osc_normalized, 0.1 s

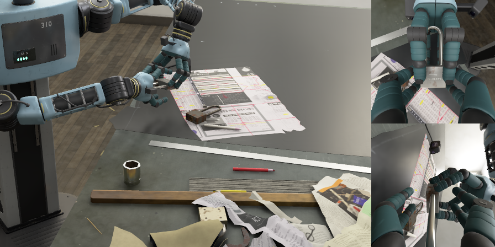R 354 303 104, -29 92 -26, -8 24 97, 72, tips 19 -44 131, 19 44 131, -19 44 131, -19 -44 131. L 348 323 108, 15 -47 -87, -95 -31 0, 43, tips 18 29 130, 19 -30 131, -19 -30 131, -19 30 131. Camera 1807 -663 889, -71 52 -47, 58 81 2

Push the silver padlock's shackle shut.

[-0.003, 0.003, -0.002, 0.000, 0.000, 0.000, -0.29, 0.000, 0.000, 0.000, 0.000, 0.000, 0.000, 0.000, 0.000, 0.000, 0.000, 0.000, 0.000, 0.000, 0.000, 0.000, 0.000, 0.000, 0.000, 0.50, 0.000, 0.000, 0.000, 0.000, 0.000, 0.000, 0.000, 0.000, 0.000, 0.000, 0.000, 0.000]
